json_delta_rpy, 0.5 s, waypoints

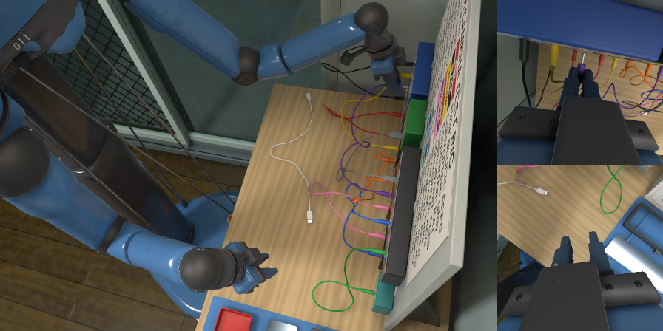R 427 -184 244, 34 34 -88, 72 -70 0, 28. L 627 364 242, 35 0 -94, 0 -100 0, 10. Base. Camera 599 -381 1156, -27 41 -87, 95 28 -16

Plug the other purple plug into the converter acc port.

{"right": {"position": {"x": 0.1, "y": -0.1, "z": 0.0}}, "left": {"position": {"x": 7.9, "y": 1.8, "z": -2.9}, "grip": 0.00}}
